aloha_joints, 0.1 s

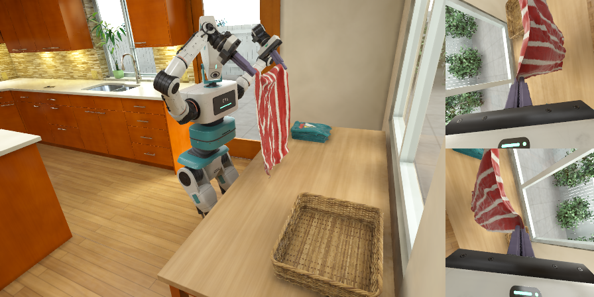R joints 143 42 -74 103 108 -95 -9, 397 -116 1345, 68 27 -68, 73 -25 63, 2. L joints 152 56 -87 111 -68 95 -24, 390 209 1309, 67 -18 -72, -74 -14 -66, 2. Torso joints 330. Base. Camera 1033 -1164 1558, -57 71 -42, 80 59 -8
[2.645, 0.981, -1.517, 1.936, -1.189, 1.653, -0.422, 0.02, 2.495, 0.725, -1.299, 1.804, 1.883, -1.650, -0.158, 0.02, 0.330, 0.000, 0.000, 0.000]

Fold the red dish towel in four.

[2.674, 0.957, -1.495, 1.856, -1.144, 1.734, -0.506, 0.00, 2.501, 0.736, -1.282, 1.822, 1.945, -1.652, -0.223, 0.00, 0.329, 0.000, 0.000, 0.000]
